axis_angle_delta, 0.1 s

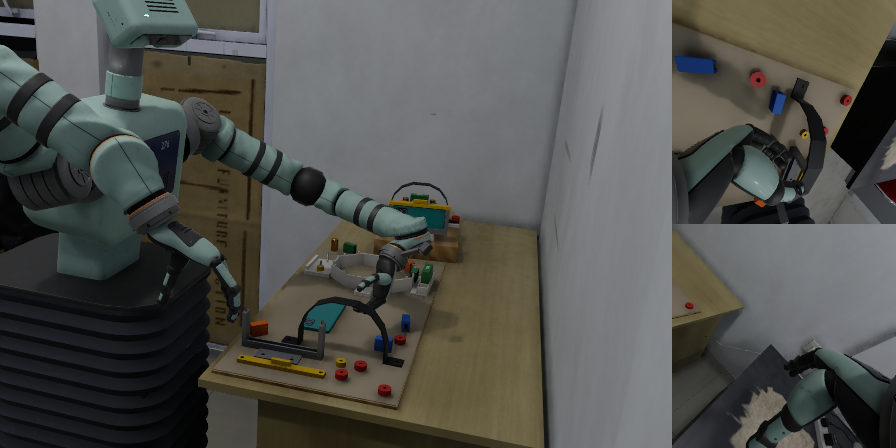R 391 -401 306, 0 0 -100, 100 0 0, 81, tips 13 -10 103, 18 89 104, 3 90 105. L 498 124 119, -46 -89 0, 0 0 100, 27, tips 13 -19 105, 17 -59 105, 4 -58 105. Base. Camera 752 -1147 685, -23 92 -30, 96 26 6

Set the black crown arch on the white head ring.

right position: 0.0 0.0 0.0; rotation: 0.91 0.40 0.04 0.1
left position: -0.5 -0.9 0.0; rotation: 0.04 0.12 -0.99 0.5; gripper: 2.2; thumb: 0.0 -0.4 0.0; index: 0.0 0.4 0.0; middle: 0.0 0.4 0.0
base: 0.0 0.0 0.0
